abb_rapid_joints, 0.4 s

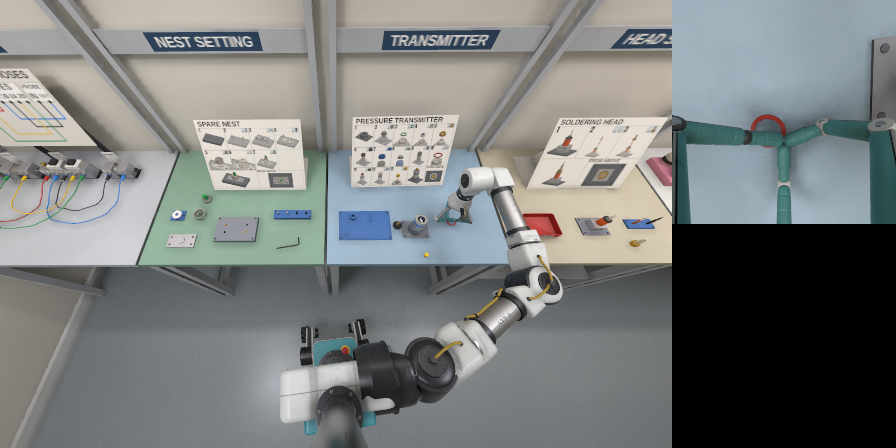R joints 75 70 -64 71 -101 95 133, 549 -543 838, -4 -4 -100, 70 72 -6, 2, tips 0 -8 166, 6 4 166, -6 4 167. Torso joints 274. Base. Camera 127 -17 1778, 44 -5 -89, -11 -99 0
MoveAbsJ [75.1,70.4,-64.3,71.4,-101.2,95.4,133.1], vmax, fine, tool0;
g_MoveTo 1.8;
Set_thumb [0.0,-7.6,166.2];
Set_index [5.9,4.0,166.5];
Set_middle [-6.2,3.7,166.6];
Set_torso [273.6];
Set_base [0.0,0.0,0.0];

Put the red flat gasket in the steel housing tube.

MoveAbsJ [77.6,70.7,-63.4,73.1,-101.3,99.1,133.2], vmax, fine, tool0;
g_MoveTo 0.0;
Set_thumb [0.0,-5.0,165.5];
Set_index [2.4,1.4,164.8];
Set_middle [-2.4,1.1,165.0];
Set_base [0.1,0.0,0.0];
